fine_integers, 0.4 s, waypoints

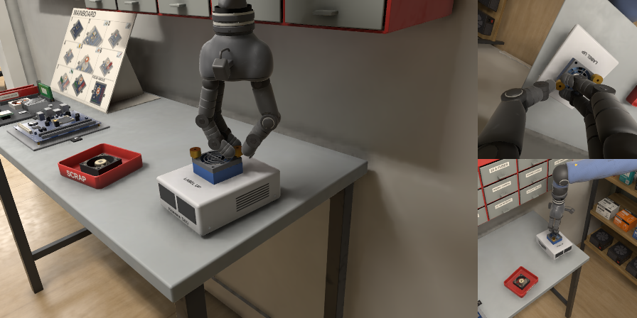R 656 -602 875, 1 0 -100, -7 100 0, 6, tips 0 -14 177, 15 15 177, -15 14 178. Base. Camera 96 -845 1140, 83 36 -43, 38 -92 -5
65586,-60211,87541,-1166,31267,49,562,0,-1361,17659,1517,1494,17707,-1517,1408,17794,0,0,0

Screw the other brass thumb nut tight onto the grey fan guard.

65261,-60137,87536,10720,29469,57,0,0,-713,17418,1517,1232,17606,-1517,1018,17659,-2,-3,1
